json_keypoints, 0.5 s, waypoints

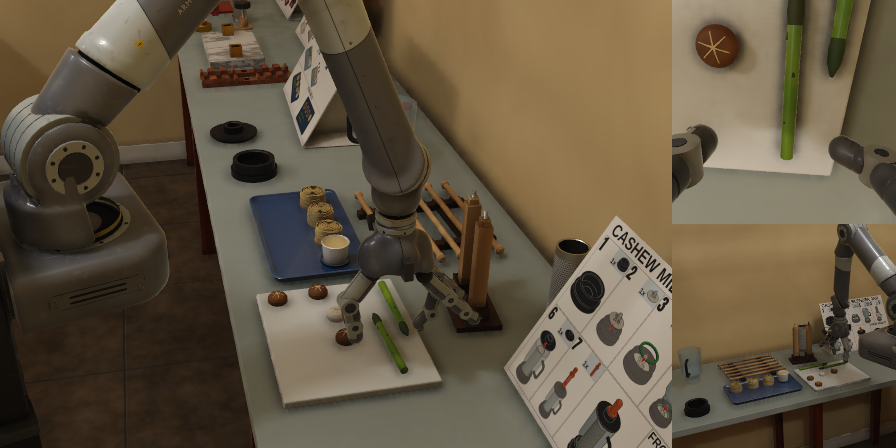R 501 -93 880, 2 0 -100, 97 -23 2, 82, tips 0 -62 176, 30 125 157, 0 43 174, -30 123 159. Base. Camera -104 -1016 1672, 42 77 -49, 88 -48 0
{"arm": {"points": [498.8, -92.6, 999.8, 451.6, -81.3, 878.9, 550.5, -104.3, 880.8], "thumb": [0.0, -61.8, 176.2], "index": [30.3, 124.8, 157.0], "middle": [0.0, 43.2, 173.7], "ring": [-30.3, 122.7, 158.9]}, "base": [0.0, 0.0, 0.000]}

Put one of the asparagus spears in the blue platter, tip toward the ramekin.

{"arm": {"points": [498.6, -95.2, 994.1, 471.2, -88.5, 873.2, 533.3, -103.0, 875.2], "thumb": [0.0, -41.7, 165.5], "index": [30.3, 124.5, 157.1], "middle": [0.0, 24.2, 160.1], "ring": [-30.3, 124.7, 157.7]}, "base": [0.1, 0.0, 0.000]}
